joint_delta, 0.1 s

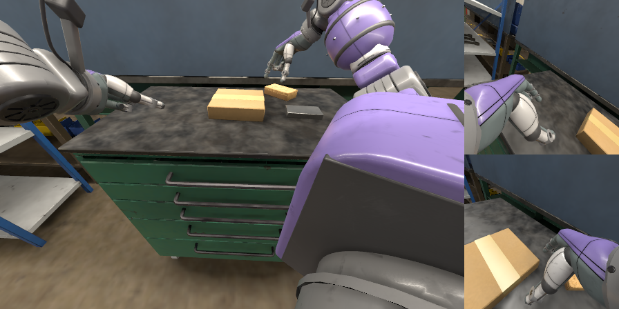R joints 30 89 44 65 -93 92 -167, 412 -630 1086, 13 36 -92, 85 -51 -8, 61, tips 15 -5 124, 15 99 126, 6 44 74, -10 40 66. L joints 134 12 -85 100 -128 53 -52, 529 -224 1093, 3 -83 -56, -100 -5 2, 44, tips 15 -6 124, 15 -87 125, 6 -44 74, -10 -40 66. Torso joints 333. Camera 164 -67 1223, 47 -61 -64, -79 -61 0

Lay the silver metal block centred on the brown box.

R504499504501496509500499t500500500i500500500m500500500r500500500 L504508501505511502492499t500500500i500500500m500500500r500500500
